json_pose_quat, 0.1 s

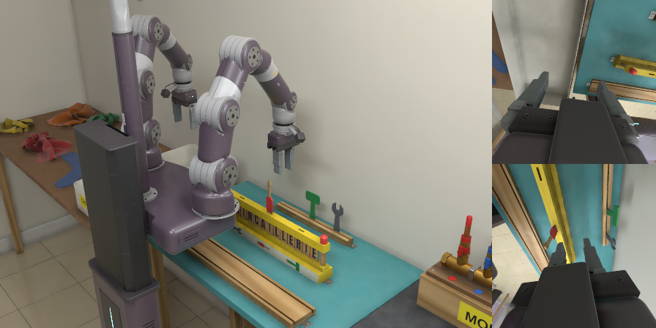R 383 -117 1109, -1 0 -100, 100 1 -1, 36. L 333 348 1150, 0 0 -100, 0 -100 0, 94. Base. Camera -706 -1256 1860, 58 70 -42, 76 -64 -2
{"right": {"position": [0.383, -0.117, 1.109], "rotation": [0.002, -0.704, -0.710, 0.003], "gripper": 0.036}, "left": {"position": [0.333, 0.348, 1.150], "rotation": [0.001, 1.000, 0.000, 0.000], "gripper": 0.094}, "base": [0.000, 0.000, 0.000]}

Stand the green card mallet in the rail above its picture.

{"right": {"position": [0.438, -0.117, 1.092], "rotation": [0.000, -0.705, -0.710, 0.001]}}
